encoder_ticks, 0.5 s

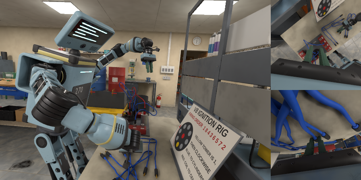R joints 90 50 -111 84 140 -47 85, 458 -208 16, -8 70 -71, -99 -12 0, 14. L joints 147 22 -119 73 -47 78 172, 543 122 443, 17 -21 -96, -76 -65 0, 21. Torso joints 494. Base. Camera 512 -855 455, -7 98 -16, 100 8 5
3070,2613,782,3000,3636,1515,3013,14,3721,2297,690,2880,1515,2937,4004,21,494,0,0,2048

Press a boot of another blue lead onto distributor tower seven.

3127,2635,769,3039,3601,1490,3065,0,3723,2298,690,2882,1515,2937,4005,21,494,0,0,2048
